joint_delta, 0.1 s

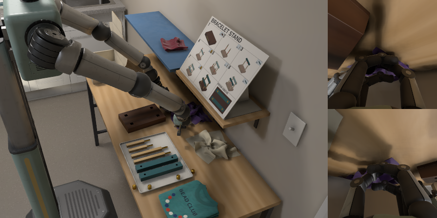R joints 61 11 -123 33 -9 22 -12, 682 -87 20, 30 49 -82, -85 52 0, 0, tips 0 -5 141, 23 -18 117, 0 8 145, -23 -18 118. L joints 57 14 -102 42 -22 3 -19, 677 72 18, 37 -38 -85, 73 69 1, 7, tips 0 5 139, 23 18 115, 0 -19 147, -23 18 115. Torso joints 933. Base. Camera 52 -1204 1113, 33 72 -61, 92 -39 3

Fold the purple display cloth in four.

R510510502524496490500500t500503499i500500500m500495498r500500499 L500499499498501497499498t500500500i500500500m500502500r500500500 B500500500
